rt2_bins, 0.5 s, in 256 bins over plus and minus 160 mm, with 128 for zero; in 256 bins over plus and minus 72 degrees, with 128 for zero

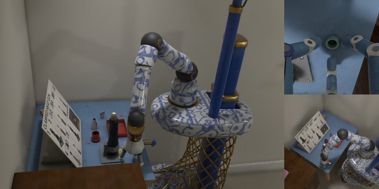R 357 327 32, 2 0 -100, 44 90 1, 38, tips 0 -27 146, 23 13 146, -24 14 146. Base. Camera 528 1419 1026, -15 -86 -49, -99 13 7

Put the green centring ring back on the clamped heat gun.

0 128 128 115 128 128 128 186 128 128 128 128 128 128 128 128 128 128 128 128
